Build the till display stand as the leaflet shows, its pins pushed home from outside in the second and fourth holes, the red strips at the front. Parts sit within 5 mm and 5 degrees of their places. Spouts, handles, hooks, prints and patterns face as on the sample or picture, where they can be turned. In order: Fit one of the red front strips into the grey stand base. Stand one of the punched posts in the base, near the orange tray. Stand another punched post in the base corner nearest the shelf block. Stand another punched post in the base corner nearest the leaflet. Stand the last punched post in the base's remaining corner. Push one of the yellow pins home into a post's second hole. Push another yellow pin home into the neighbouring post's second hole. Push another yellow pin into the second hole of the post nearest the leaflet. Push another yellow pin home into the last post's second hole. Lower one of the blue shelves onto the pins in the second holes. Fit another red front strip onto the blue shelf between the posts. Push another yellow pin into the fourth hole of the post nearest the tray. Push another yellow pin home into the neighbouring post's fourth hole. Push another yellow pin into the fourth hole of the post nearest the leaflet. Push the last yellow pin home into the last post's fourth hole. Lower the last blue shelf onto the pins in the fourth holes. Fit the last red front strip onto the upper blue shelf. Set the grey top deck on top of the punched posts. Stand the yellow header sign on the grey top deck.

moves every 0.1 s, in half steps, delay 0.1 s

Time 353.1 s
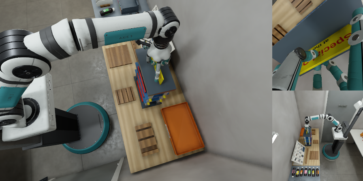C571 R531639336507600501597493524008t500488646i599467640m508510646r492509646l411471645e431569298

Ri504499497r499501500l492497496
Ri507498495r499501500l487496492
Ri507498494m500501501r499501501l484495490
Ri507498494r500501501l487496491
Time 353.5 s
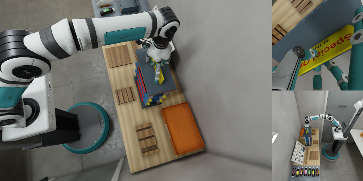C571 R531639336507600501597493524011t500486646i604466637m508510646r492511646l402468640e431569298

Rt500499501i507498494l489496492
Ri506498495l493498494
Ri504499496
Rt500499500m501501500r499501500l497499497
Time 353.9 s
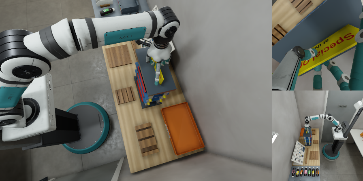C571 R531639336507600501597493524013t500485647i612464630m508511647r491512647l390464632e431569298

Rt500496500m503504500r497504500
hold
Rr498503500
hold
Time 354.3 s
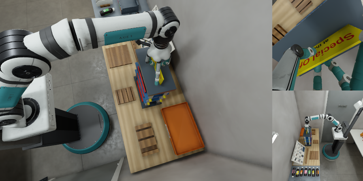C571 R531639336507600501597493524021t500481647i612464629m511515647r489515646l388464630e431569298

hold
hold
R498492496
R498482496501500497500
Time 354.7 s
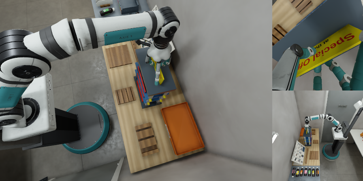C571 R531639336507600501597493524022t500481647i612464629m511515647r489515647l388464630e431569298

R498468496501500493500
R495458496502500490500
R496462497502500492500
R496474497502500495500
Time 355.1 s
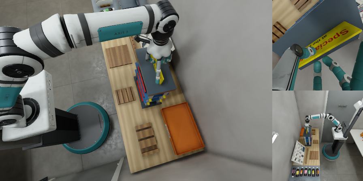C571 R531632336512599501596488524022t500481647i612464629m511515647r489515647l388464630e428566297

R498488496
hold
R498498496
hold
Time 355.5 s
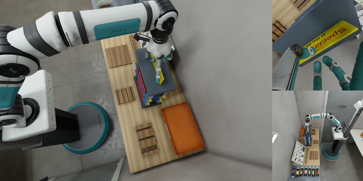C571 R531630336514599502596486524022t500481647i612464629m511515647r489515647l388464630e427565297

R497496495t500499500m501501500r499501500
R493490490t500495500m503504500r497504500
R483482482t500492500m505506500r495506500
R466472466t500490500m506508500r494508500
